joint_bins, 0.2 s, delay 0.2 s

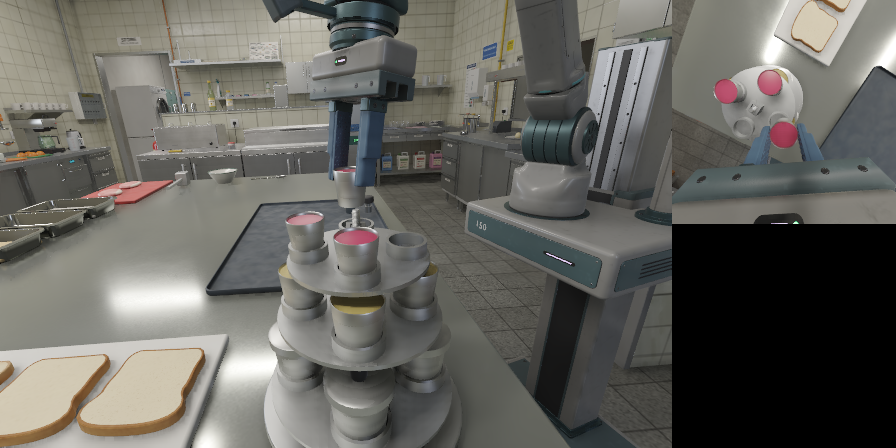R joints -17 27 4 85 -2 60 3, 602 193 1105, 14 4 -99, 31 -95 0, 36. Torso joints 546. Camera 728 522 1170, -29 -90 -33, -95 32 -5

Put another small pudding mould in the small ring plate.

128 128 128 128 128 128 128 0 128
